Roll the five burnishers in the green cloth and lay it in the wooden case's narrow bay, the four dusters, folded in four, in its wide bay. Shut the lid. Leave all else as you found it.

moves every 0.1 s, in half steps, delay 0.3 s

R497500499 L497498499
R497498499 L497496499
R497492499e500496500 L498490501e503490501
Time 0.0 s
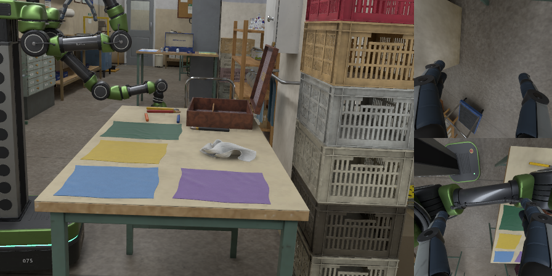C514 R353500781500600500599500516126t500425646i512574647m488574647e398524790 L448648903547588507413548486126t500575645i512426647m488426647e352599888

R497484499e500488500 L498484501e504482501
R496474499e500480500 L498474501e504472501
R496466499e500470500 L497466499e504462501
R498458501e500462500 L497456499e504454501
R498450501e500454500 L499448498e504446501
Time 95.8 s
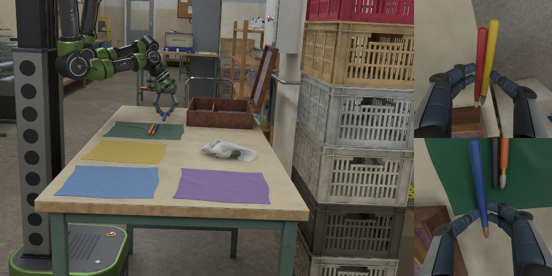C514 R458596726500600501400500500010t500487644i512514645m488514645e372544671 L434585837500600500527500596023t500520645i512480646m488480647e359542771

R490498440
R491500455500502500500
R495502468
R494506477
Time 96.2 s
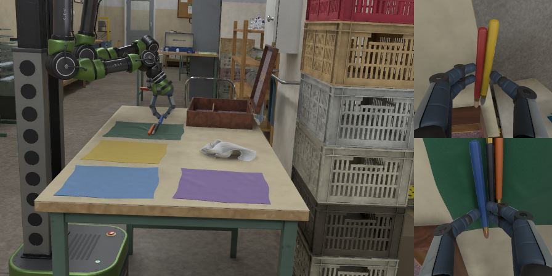C514 R456596713500600500400500502010t500487644i512514645m488514645e365543666 L434585837500600500527500596023t500520645i512480646m488480647e359542771

R496512482
R497518486
R498522488
R496524489
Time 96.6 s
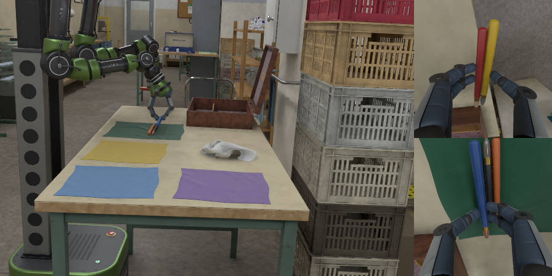C514 R455597707500600500400500502010t500487644i512514645m488514645e362543666 L434585837500600500527500596023t500520645i512480646m488480647e359542771

R497522492
R496518495
R497512497
hold
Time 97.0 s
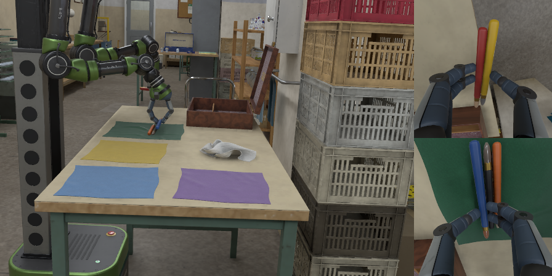C514 R455600706500600500400500502010t500487644i512514645m488514645e361543665 L434585837500600500527500596023t500520645i512480646m488480647e359542771

hold
hold
hold
hold
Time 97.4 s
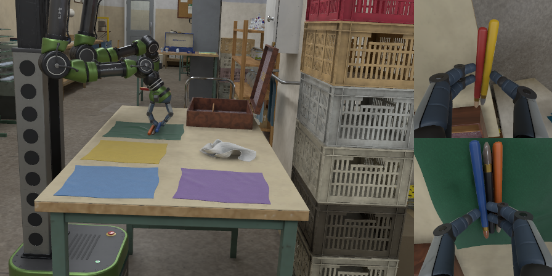C514 R455602705500600500400500502010t500487644i512514645m488514645e361543665 L434585837500600500527500596023t500520645i512480646m488480647e359542771

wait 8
Rt500504499i500496499m500496499
Rt500501500i500499500m500499500
Rt500499500i500501500m500501500
Rt500499500i500501500m500502500
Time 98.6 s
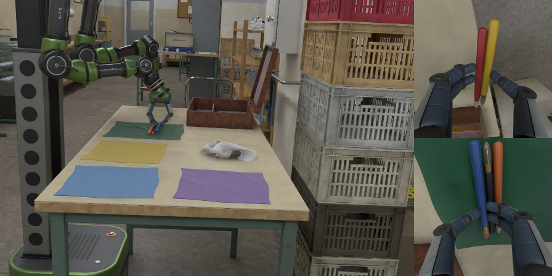C514 R455602705500600500400500502010t500487644i512514645m488514645e361543665 L434585837500600500527500596023t500520645i512480646m488480647e359542771

hold
hold
Rt500498500i500502500m500502500
Rt500496500i500503500
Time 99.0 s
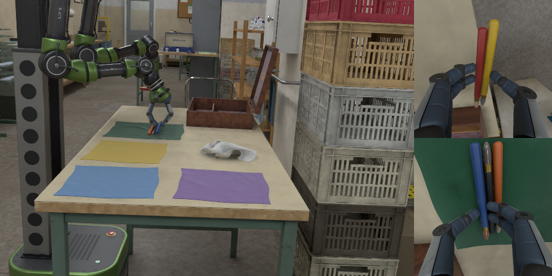C514 R455602705500600500400500502013t500485644i512515646m488516646e361543665 L434585837500600500527500596023t500520645i512480646m488480647e359542771

Rt500495501i500504501m500503501
Rt500495501
Rt500495501i500504501m500504501
hold
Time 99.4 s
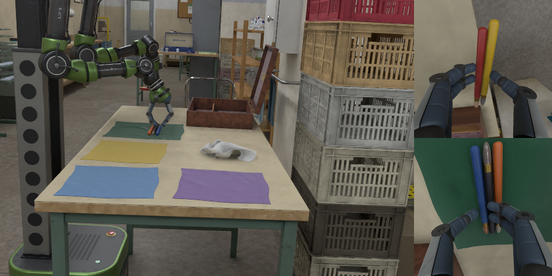C514 R455602705500600500400500502018t500482644i512517646m488518646e361543665 L434585837500600500527500596023t500520645i512480646m488480647e359542771

Ri500503500
hold
R499496498t500499500i500502500m500501500
R497490499t500499500m500501500
R497482499t500498500m500502500 L499498496
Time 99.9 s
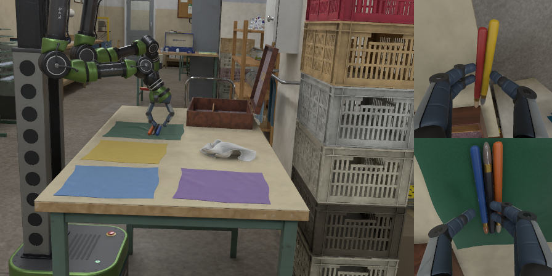C514 R455602705500600500400500502027t500478645i512522646m488521647e361543665 L434585837500600500527500596023t500520645i512480646m488480647e359542771

R498472501i500501500 L501498489500502500500
R498464501t500498500i500501500 L504498480500506500500
R498462501m500501500 L506500462500512500500
R499466496i500502500m500502500 L511500446500516500500
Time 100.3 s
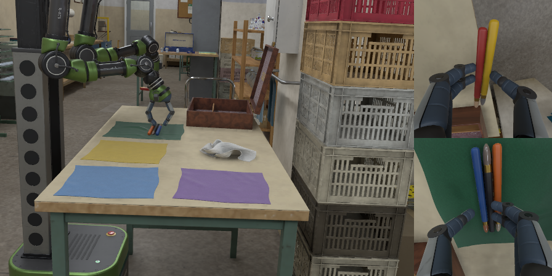C514 R455600705500600500400500502030t500476645i512523646m488523647e361543665 L434585837500600500528500596023t500520645i512480646m488480647e359542771

R501472489500502500500t500499500 L516500425499522498500
R504480480500506500500t500498500i500502500 L519500409499526498500
R509484465500510500500m500501500 L523502393499530498500
R515486451500512500500i500502500m500501500 L526502383500534500500
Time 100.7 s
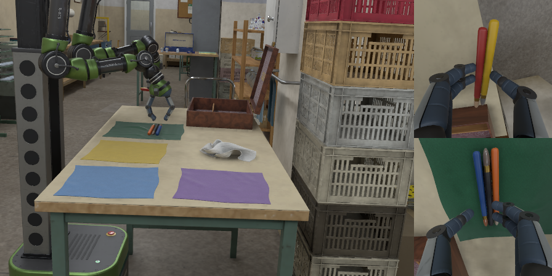C514 R455595705500600500400500503033t500475645i512524647m488525647e361543665 L436585829500600500535500594023t500520645i512480646m488480647e355541771

R520488436500516500500i500501500m500501500 L528502372498538501500
R523490425500520500500t500499500i500502500m500502500 L530502365498540501500
R528490414500522500500 L530502359497540499500
R528490410497524499500t500498500i500502500m500502500 L529502357497542499500
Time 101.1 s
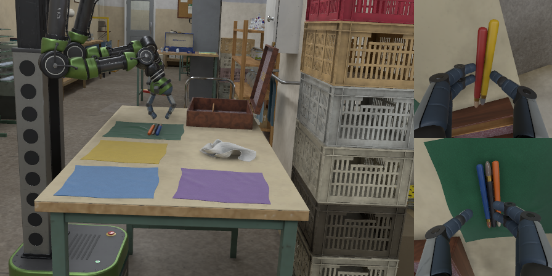C514 R457592698500600500400500509036t500473645i512526647m488526647e360543666 L440585811500600501551499586023t500520645i512480646m488480647e347539776

R529490406497524499500 L529504357497542499500
R529492406497524499500t500498500m500502500 L530504359498542501500
R530492407500524500500i500501500 L529504361498540501500
R528492414500522500500t500498500i500502500m500502500 L526504366498538501500
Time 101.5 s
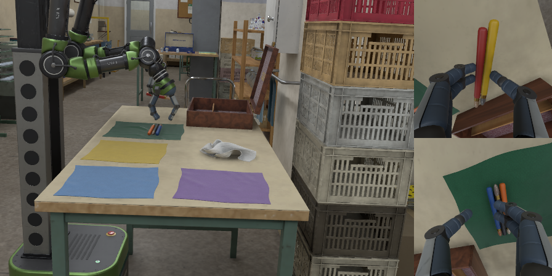C514 R462591684500600500402500521039t500471645i512528647m488528647e360543669 L444586789500600501570499572023t500520645i512480646m488480647e347540786

R525494424500520500500 L523502376497534499500
R518496435498518501500t500498500i500502500 L520504385497532499500
R513496451497514499500m500501500 L516502393498530501500
R508496468 L512504399498530501500
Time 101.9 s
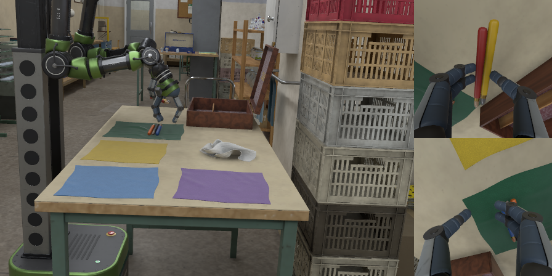C514 R466590670500600501406500533043t500470645i512529647m488529647e364543671 L449587767500600501583500555023t500520645i512480646m488480647e355541791

R504498482 L510504399498528501500
R501498491500502500500 L506504399498528501500
L504506399500528500500
L503506398499530498500
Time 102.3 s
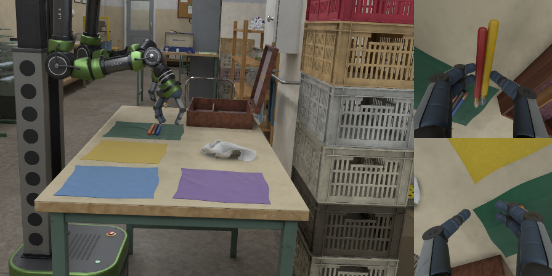C514 R468589663500600500408500539045t500468645i512530647m488530647e366544672 L451587750500600500591500541023t500520645i512480646m488480647e364543790

L502506400499528498500
L498506401498528501500
L497506406498526501500
L496508408498526501500
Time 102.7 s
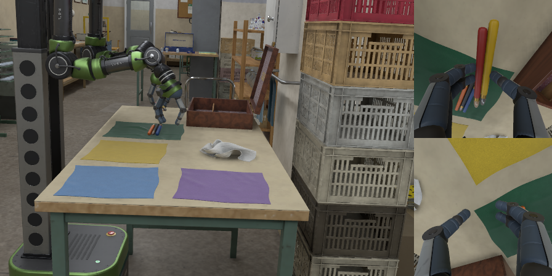C514 R468589663500600500408500540045t500468645i512530647m488530647e366544672 L452589734500600501597499526023t500520645i512480646m488480647e371544786

L496508415498524501500
L495510424498522501500
L496510432500518500500
L494512441500516500500
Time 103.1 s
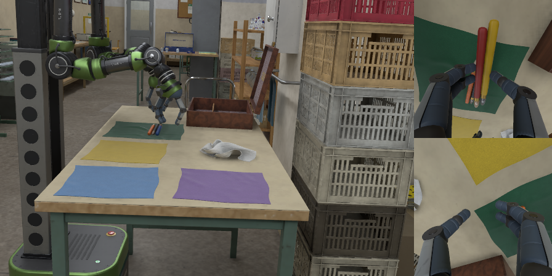C514 R468589663500600500408500540045t500468645i512530647m488530647e366544672 L452590719500600500599500511023t500520645i512480646m488480647e377544780

L496510451499512498500
L495512461497510499500
L497516472
L497520480498506501500
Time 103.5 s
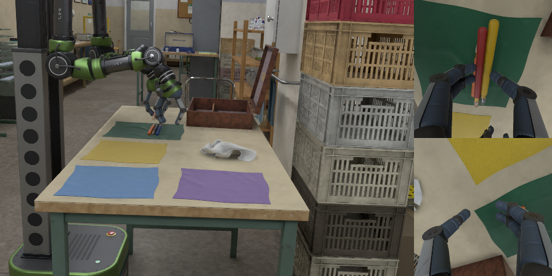C514 R468589663500600500408500540045t500468645i512530647m488530647e366544672 L451592708500600501600500502023t500520645i512480646m488480647e380543775

L499526484
L498526488
L499526490500502500500
L498520494
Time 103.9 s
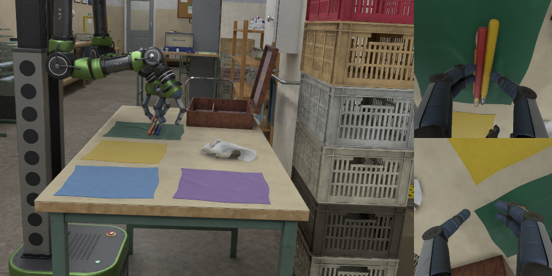C514 R468589663500600500408500540045t500468645i512530647m488530647e366544672 L451595704500600500600500498023t500520645i512480646m488480647e381543774

hold
hold
L498502501
L498500501
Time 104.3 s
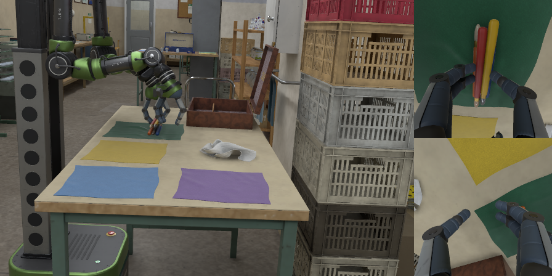C514 R468589663500600500408500540045t500468645i512530647m488530647e366544672 L451599703500600500600500498023t500520645i512480646m488480647e382543773

hold
hold
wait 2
R499498503 L499498503
L499498504t500491497
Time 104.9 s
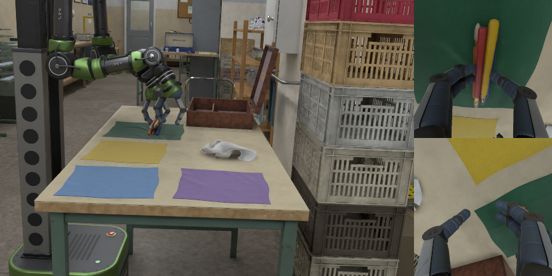C514 R468589663500600500408500540045t500468645i512530647m488530647e366544672 L451599703500600500600500498023t500520645i512480646m488480647e382543773

hold
L499498503
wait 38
L498500501
L498504501
L498506501
L498508501
L498508501
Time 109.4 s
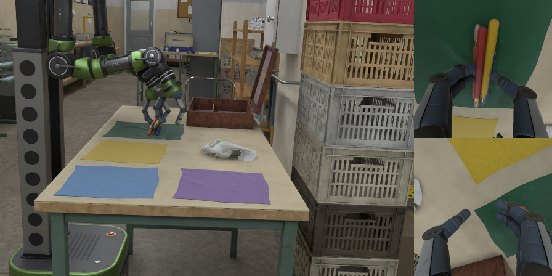C514 R469589663500600500408500540045t500468645i512530647m488530647e366544672 L451599703500600500600500498023t500520645i512480646m488480647e382543773

L499508503
L499508503
L499506503
hold
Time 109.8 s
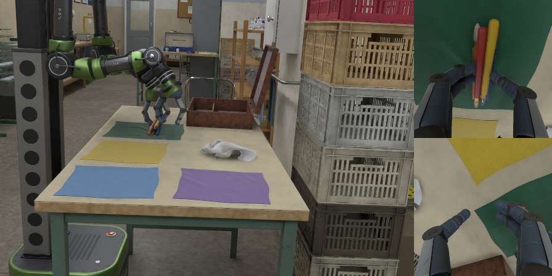C514 R469589663500600500408500540045t500468645i512530647m488530647e366544672 L451601703500600500600500498023t500520645i512480646m488480647e382543773

hold
hold
hold
hold
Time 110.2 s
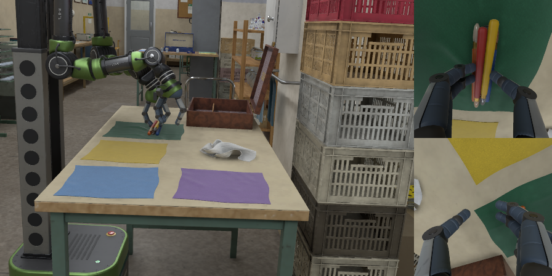C514 R469589663500600500408500540045t500468645i512530647m488530647e366544672 L451602703500600500600500498023t500520645i512480646m488480647e382543773

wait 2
Lt500492497i500506498m500506498
Lt500496499i500503499m500503499
Lt500501500i500499500m500499500
Lt500502500i500498500m500498500
Rt500501500i500499500 Lt500501500i500500499m500501500
Lt500501500i500499500m500499500
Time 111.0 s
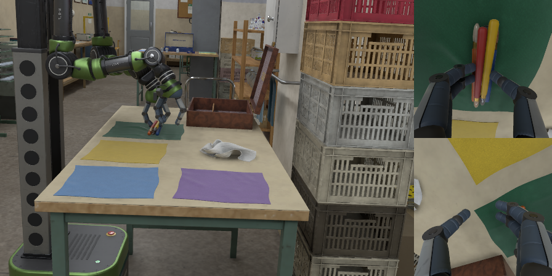C514 R469589663500600500408500540045t500468645i512530647m488530647e366544672 L451602703500600500600500498025t500521645i512479646m488479647e382543773

Lt500502500i500498500m500498500
hold
Rm500499500
Lt500503500i500497500m500497500
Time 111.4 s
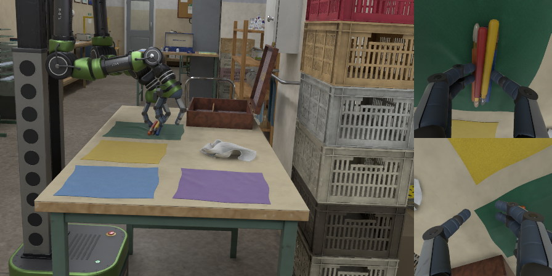C514 R469589663500600500408500540044t500469645i512530647m488530647e366544672 L451602703500600500600500498028t500523645i512478646m488478647e382543773

Lm500498500
hold
Rt500501500 Lt500502500i500498500m500498500
Lt500502500i500498500
Ri500499500
L498494501
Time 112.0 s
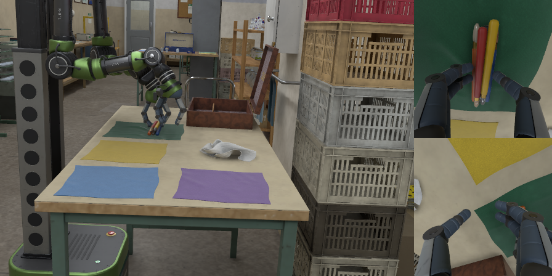C514 R469589663500600500408500540043t500470645i512530647m488529647e366544672 L451602703500600500600500498037t500528645i512473646m488473647e382543773

Rm500499500 L498488501t500501500m500499500
L498476501
Rt500501500i500499500 L496466501
L496458501
R497498503 L498458501
R498498507 L502462506
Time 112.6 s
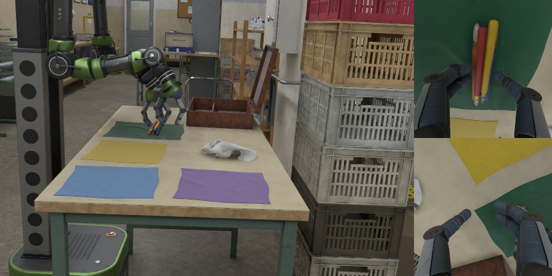C514 R469589663500600500408500540042t500470645i512529647m488529647e366544672 L451600703500600500600500498039t500529645i512473646m488472647e382543773

R500498513500498500500 L506466511
R504496524500496500500 L514470523500498500500
R507492538500494500500 L521474535500496500500
R512490553500492500500 L531474548500494500500
